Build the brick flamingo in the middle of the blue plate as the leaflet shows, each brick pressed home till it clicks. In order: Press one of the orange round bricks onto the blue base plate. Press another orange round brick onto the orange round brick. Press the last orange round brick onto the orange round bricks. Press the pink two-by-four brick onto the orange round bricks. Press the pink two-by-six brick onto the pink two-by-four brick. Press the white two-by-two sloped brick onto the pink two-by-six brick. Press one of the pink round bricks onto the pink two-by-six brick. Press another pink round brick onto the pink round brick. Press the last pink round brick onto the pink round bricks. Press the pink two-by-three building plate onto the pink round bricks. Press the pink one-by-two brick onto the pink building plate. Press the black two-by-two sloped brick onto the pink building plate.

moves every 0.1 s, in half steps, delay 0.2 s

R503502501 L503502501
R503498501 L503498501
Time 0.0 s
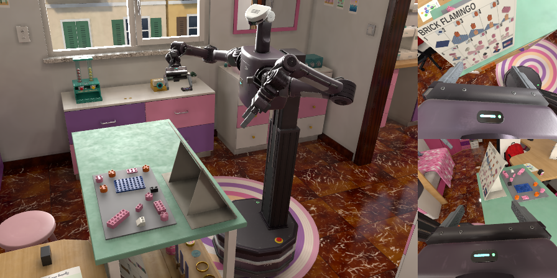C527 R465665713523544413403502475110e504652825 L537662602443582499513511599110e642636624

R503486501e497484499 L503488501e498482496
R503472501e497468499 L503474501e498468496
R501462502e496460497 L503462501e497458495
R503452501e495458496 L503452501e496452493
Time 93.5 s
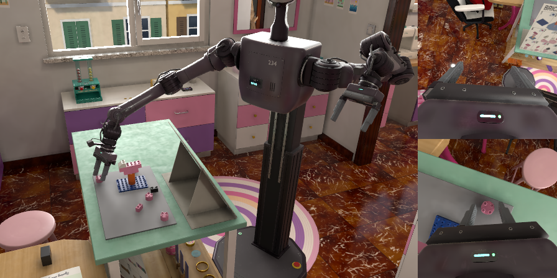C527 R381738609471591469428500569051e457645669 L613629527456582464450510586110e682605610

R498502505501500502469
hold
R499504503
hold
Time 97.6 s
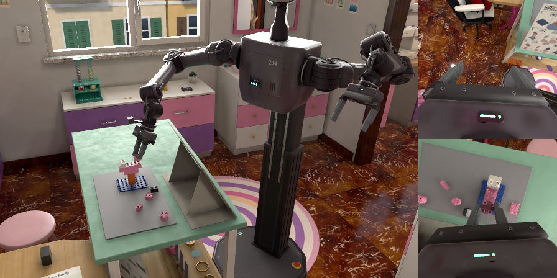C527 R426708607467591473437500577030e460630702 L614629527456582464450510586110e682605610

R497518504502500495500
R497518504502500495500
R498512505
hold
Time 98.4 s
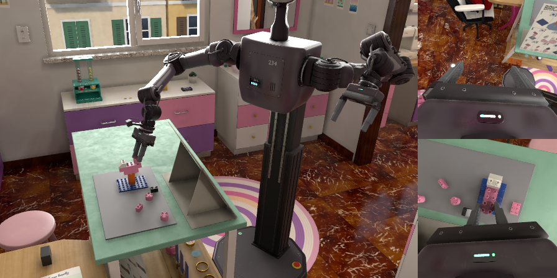C527 R425711606470592474436501577030e460632700 L614629527456582464450510586110e682605610

hold
hold
hold
R498504505
hold
R497504504
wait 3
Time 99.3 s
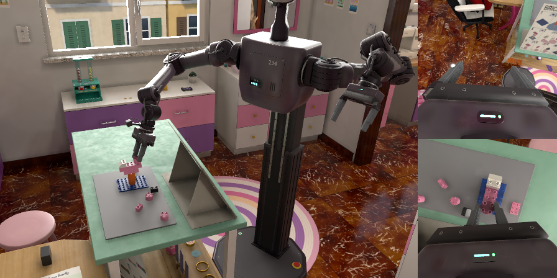C527 R425711606470592474436501577030e460632700 L614629527456582464450510586110e682605610

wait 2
R501506506
R501510506
R499512507499498498500
R498512508
R497514506502500499500
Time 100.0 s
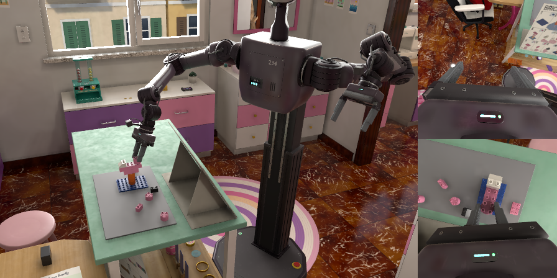C527 R425712606470592474436501577030e460632700 L614629527456582464450510586110e682605610

R497516506
R496516505
R495516507500502500500
hold
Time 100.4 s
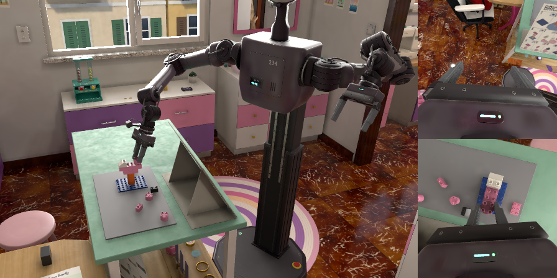C527 R425712606471592474436501576030e460633700 L614629527456582464450510586110e682605610

R495516507
hold
hold
hold
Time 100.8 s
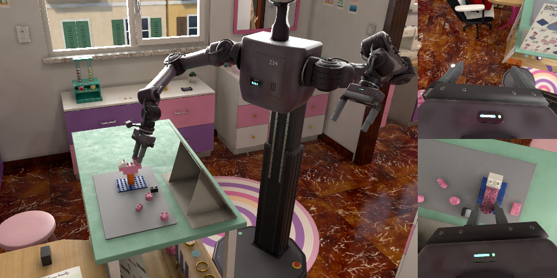C527 R425713606470592474436501577030e460633700 L614629527456582464450510586110e682605609

hold
R498516508
R495518507
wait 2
R498518508
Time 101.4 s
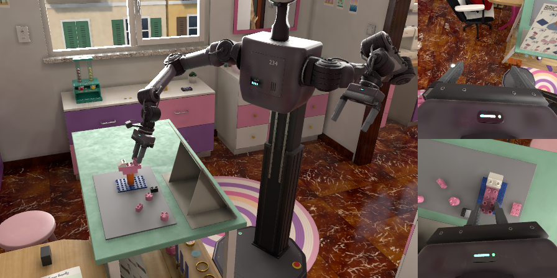C527 R425713606470592474436501577030e460633700 L614629527456582464450510586110e682605609

hold
hold
R496520509
R496520509503500501500
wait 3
R496522509
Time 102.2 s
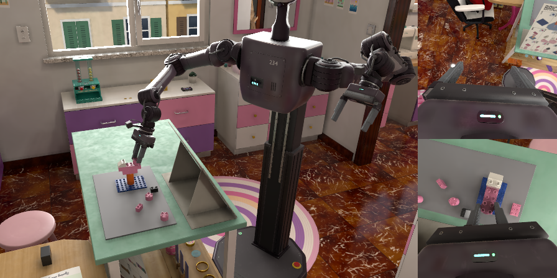C527 R425713606469591474436500577030e460633700 L614629527456582464450510586110e682605609

R496522509500500500500
hold
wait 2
R495518507504502495500
R494516506504502491500
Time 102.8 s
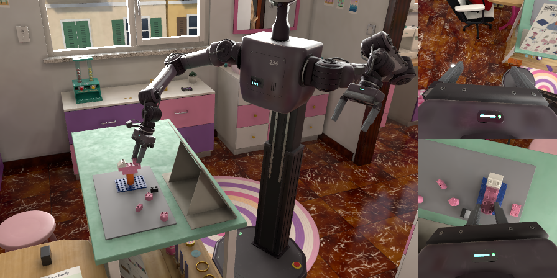C527 R425713606468591473436501576030e460632700 L614629527456582464450510586110e682605609

R495514507
hold
hold
hold
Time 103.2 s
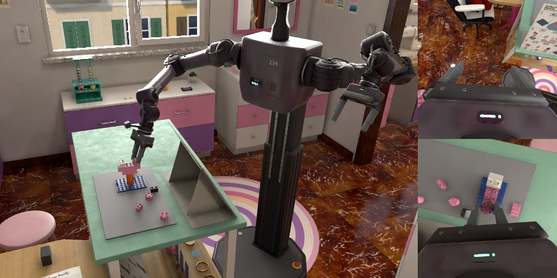C527 R424713606471592474436501577030e460633699 L614629527456582464450510586110e682605609

R499512507
R499508507501500497513
R499506507
R501504506
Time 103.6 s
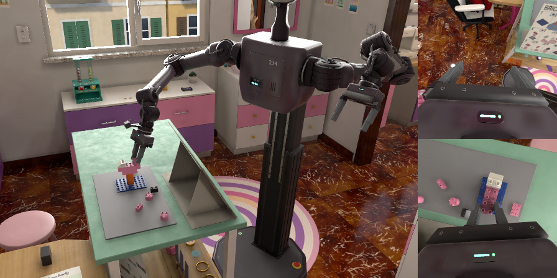C527 R424713606471592474436502577030e460633699 L614629527456582464450510586110e682605610

hold
hold
hold
hold
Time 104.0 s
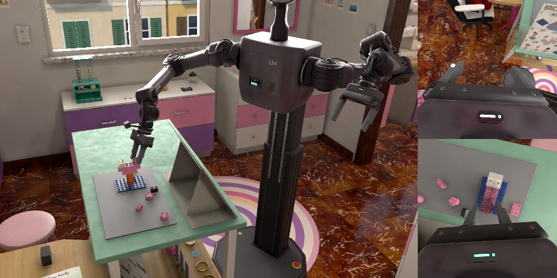C527 R424713606472592474436502577043e459633699 L613629527456583464450510586110e682605610

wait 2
R499476503500498500506
R504450498500492500500
R517452477502482499500
R531472452503472496500
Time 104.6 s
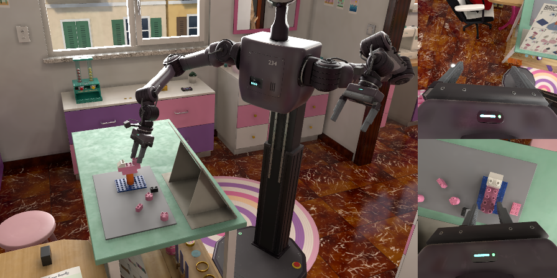C527 R424710606472593474435502576043e459632699 L613629527456582464450510586110e682605610

R537498437504466495500
R539520434505464497500
R540536435505464497500
R537546442505466497500
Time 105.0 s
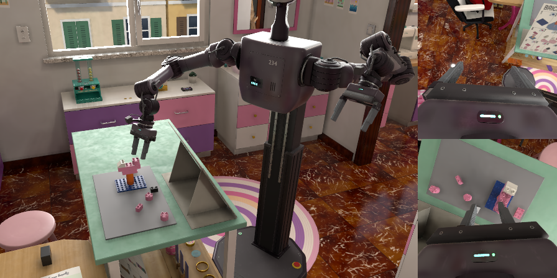C527 R431704594480594471420501559049e457638689 L614629527456582464450510586110e682605610

R533556451504466498500
R528566460504466498500
R520574473504466500500
R512576484504468500500
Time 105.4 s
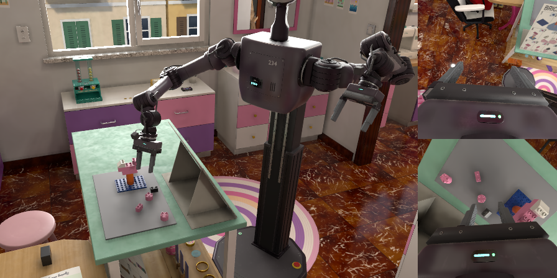C527 R439714581490595471407501536049e458645676 L614629527456582464450510586110e682605610

R506562494502478499500
R503544501500486500500
R500524504
hold
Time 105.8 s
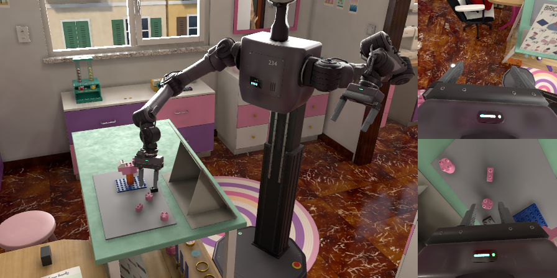C527 R442728577496596472401500516049e459648671 L614629526456582464450510586110e682605610

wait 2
R500502504500500500500
hold
R500514504
R500532504
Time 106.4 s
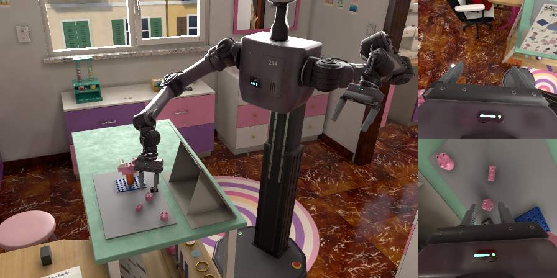C527 R442730577496596472401500514049e460649671 L614629527456582464450510586110e682605610

R500542504
R501540502500498500500
R501530502
R499514503
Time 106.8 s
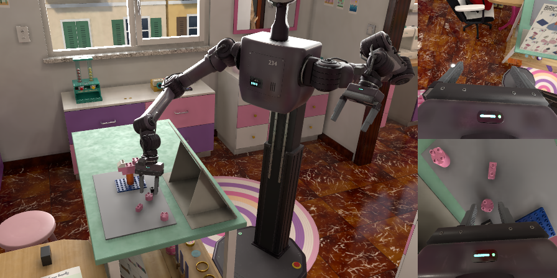C527 R442737577496596473401500514049e461651669 L614629527456582464450510586110e682605610

hold
hold
R500502504500502500470
hold
hold
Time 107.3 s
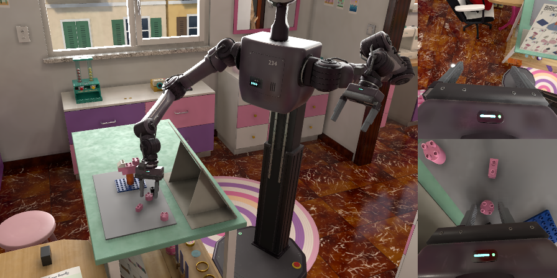C527 R442739577496596473401500513049e461651669 L614629527456582464450510586110e682605610

hold
hold
hold
hold
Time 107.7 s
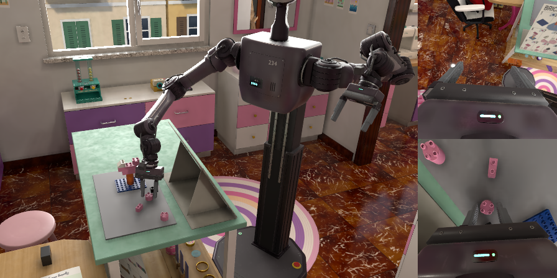C527 R442739577496596473401500514035e461651669 L614629527456582464450510586110e682605610

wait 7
R500500500
hold
hold
hold
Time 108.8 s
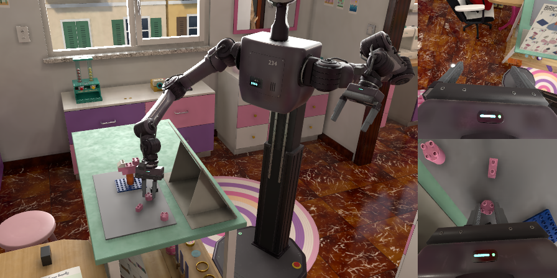C527 R442739577496596473401500514030e461651669 L614629527456582464450510586110e682605610

R500472504500504500500
R500440504500508500500
R497424506500520500500e495492491
R494420510499532498500
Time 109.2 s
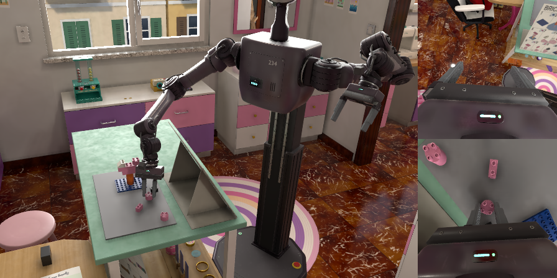C527 R442734577495596473401500516030e460649670 L614629527456582464450510586110e682605610

R489420522499536498500
R479424534500538500500
R470438550502538499500e485474501
R465452562502538499500e476456511
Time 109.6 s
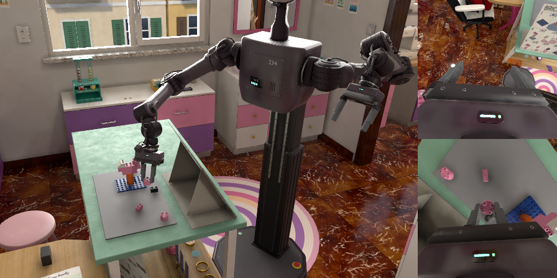C527 R440716580489596474408500538030e458646675 L614629527456582464450510586110e682605610

R459464572499538498500e479452520
R457476577499536498500e485458524
R460486578501534497500e491464521
R462490573502532499500e495474516
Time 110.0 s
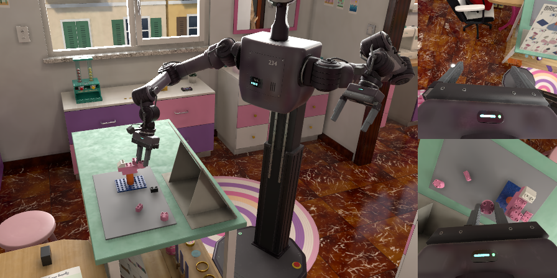C527 R432705593482596478423500563030e455634686 L614629527456582464450510586110e682605610

R473500551500520500500
R485512531500508500500
R492512515
hold
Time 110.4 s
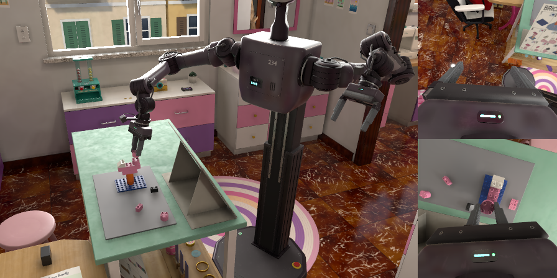C527 R425703605479596482436500577030e455628693 L614629527456582464450510586110e682605610

R500506504
hold
hold
hold
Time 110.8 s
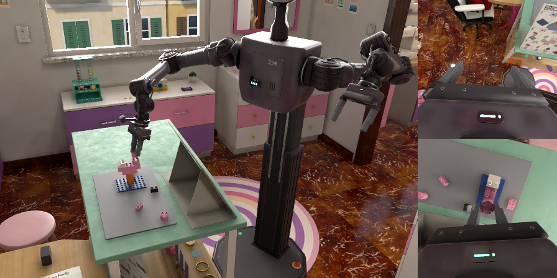C527 R424704606479596483436500577030e455628693 L614629527456582464450510586110e682605610

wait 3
R500504504
hold
hold
R498512505
R497518504499500498500
R499518503
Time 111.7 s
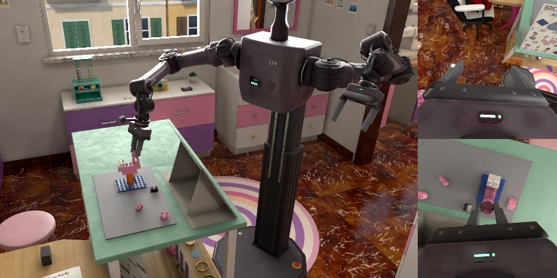C527 R424704606479596483436500577030e455628693 L614629527456582464450510586110e682605610

R499512503
hold
R500504504
hold
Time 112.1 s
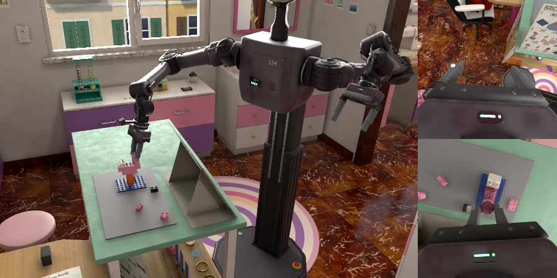C527 R424707606480596482436501577030e455629693 L614629527456582464450510586110e682605610

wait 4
R500508504
R500510504502502499500
R500510504
R498510505
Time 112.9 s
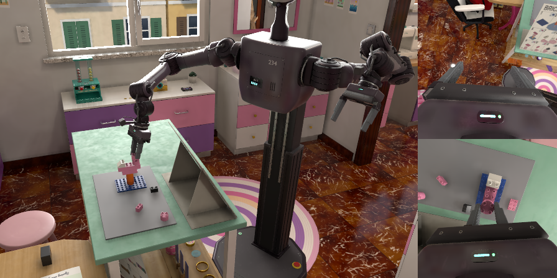C527 R424708606480596483436500577030e455629693 L614629527456582464450510586110e682605610

R498514505
R497516506
R497518506
R496520505
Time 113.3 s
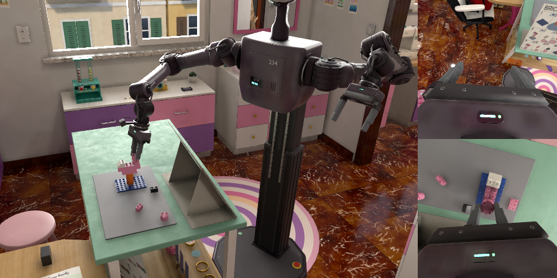C527 R424708606480596483437500577030e455630692 L614629527456582464450510586110e682605610

hold
R497516506
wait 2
R498512505
R498508505500500500513
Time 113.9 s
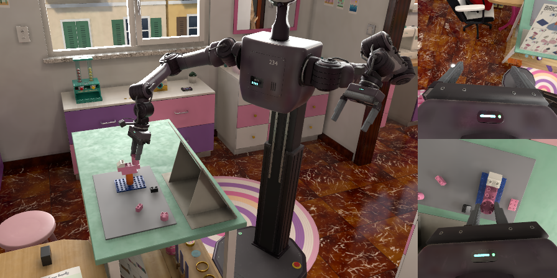C527 R424709606480596483437500577030e455630692 L614629527456582464450510586110e682605609

R498506505
R500504504
hold
hold
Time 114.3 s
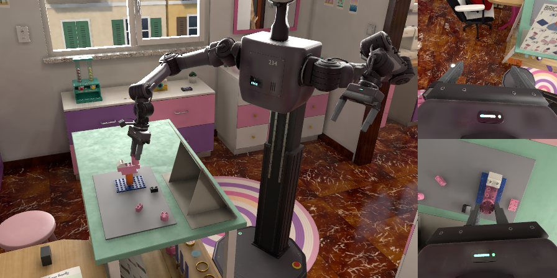C527 R424709606480596483437500577043e455630692 L613629527456582464450510586110e682605610

hold
hold
R501472502500496500506
R506446494500490500500
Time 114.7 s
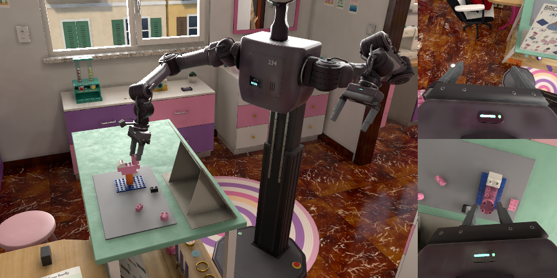C527 R424709606480596483436500577043e455630692 L614629527456582464450510586110e682605610

R520458469498480501500
R537486442498468501500e486520435
R544514429498462501500e486524423
R544534425498462501500e491532419
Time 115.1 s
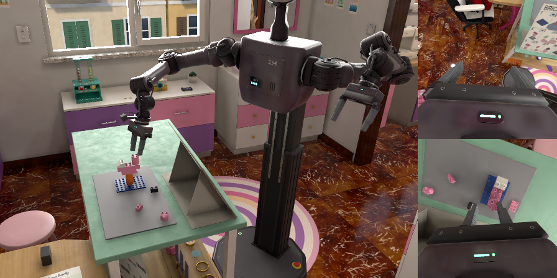C527 R429700599482596480425500566049e454629689 L614629527456582464450510586110e682605610

R544546426497464499500
R544546429497464499500
R545544431496462502500
R546544430496462502500
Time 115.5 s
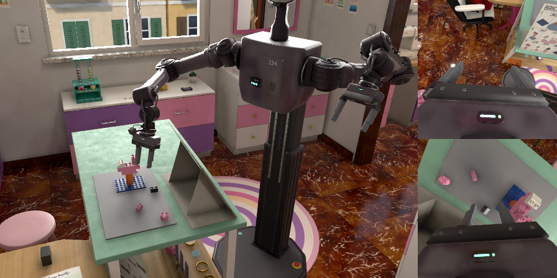C527 R439708581488596474409500542049e453635676 L614629526456582464450510586110e682605610

R546546430496462500500
R546546430496462500500
R545546431498464501500
R545544431498464501500
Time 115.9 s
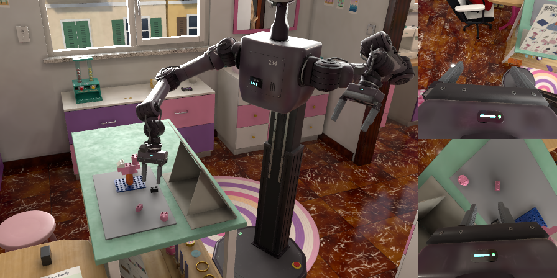C527 R449718565496595470401500514049e455641663 L614629527456582464450510586110e682605610

R544542433496464500500
R541540437496466500500
R532532453497476499500
R521520471497486499500
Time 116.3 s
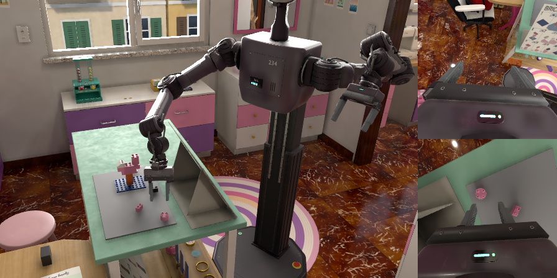C527 R459728549505595468401500486049e460645647 L614629526456582464450510586110e682605610

R510510488498494501500
R504502500500498500500
hold
R500502504
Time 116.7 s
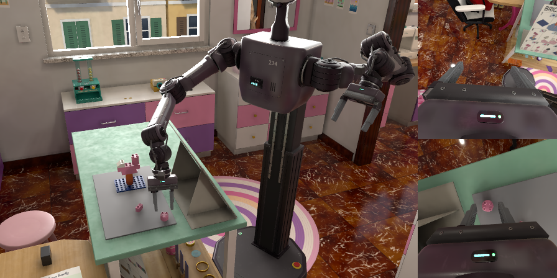C527 R462730544507595468402500479049e462645642 L614628526456582464449510586110e682605610

R499506503
R500522504
R502536504498498501500
R502540504
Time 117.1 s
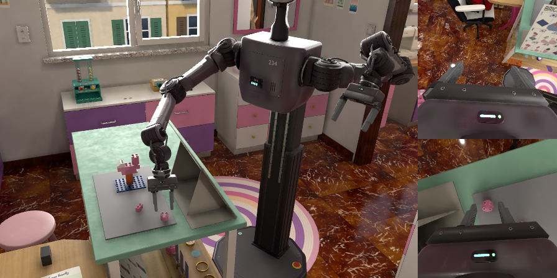C527 R461732544507595468402500479049e462646641 L614629526456582464449510586110e682605610

R500534504
R500520504
R502508504
hold
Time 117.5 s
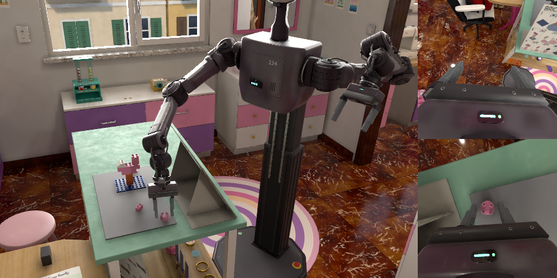C527 R462739544507594468402500478049e465648640 L614629526456582464449510586110e682605610

R500500504500500500470
hold
hold
hold
hold
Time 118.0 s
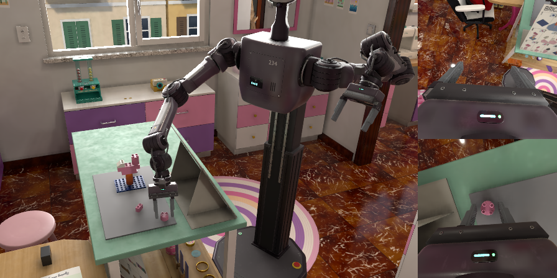C527 R462739544507595468402500478047e465648640 L614629526456582464449510586110e682605610

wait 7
R502500504
hold
R500500504
R500500504
